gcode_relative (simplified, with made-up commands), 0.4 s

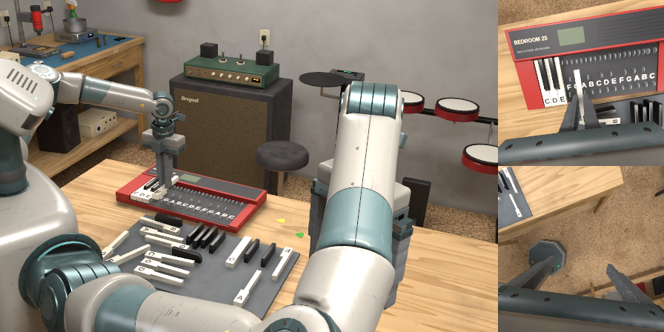R 387 -479 1273, 0 0 -100, 0 -100 0, 128. L 623 457 957, -1 -1 -100, 45 -89 0, 11. Base. Camera -162 -900 1776, 57 69 -44, 78 -63 2

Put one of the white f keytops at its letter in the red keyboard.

T2 G91 G1 X8.4 Y32.1 Z-12.9 A0.0 B0.0 C0.0 S0.0
